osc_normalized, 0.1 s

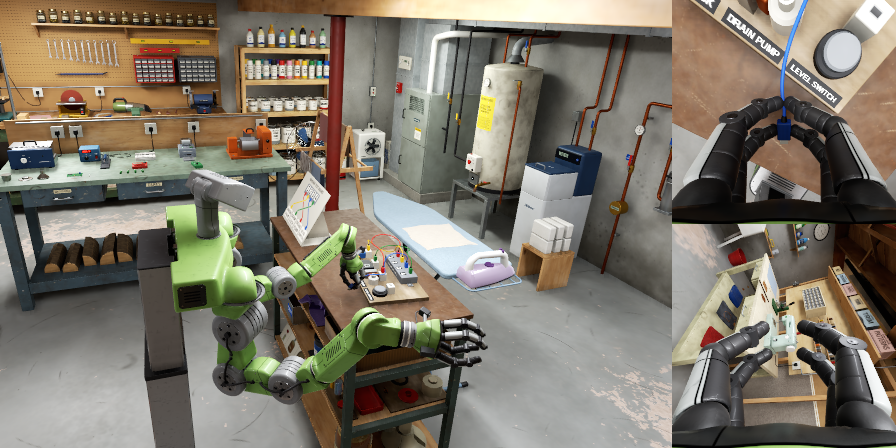R 580 -537 392, 90 -42 -11, 0 -24 97, 30, tips 18 -23 147, 18 23 147, -18 23 147, -18 -23 147. L 626 326 76, 25 16 -96, 48 -88 -2, 0, tips 19 7 148, 18 -8 147, -18 -13 146, -18 14 146. Base. Camera -67 -1307 1091, 32 86 -39, 94 -33 4

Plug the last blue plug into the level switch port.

[0.000, 0.000, 0.000, 0.000, 0.000, 0.000, 0.52, 0.000, 0.000, 0.000, 0.000, 0.000, 0.000, 0.000, 0.000, 0.000, 0.000, 0.000, 0.000, 0.003, -0.002, 0.033, 0.046, -0.040, 0.053, 1.00, 0.000, 0.000, 0.000, 0.000, 0.000, 0.000, 0.000, 0.000, 0.000, 0.000, 0.000, 0.000, 0.000, 0.000, 0.000]
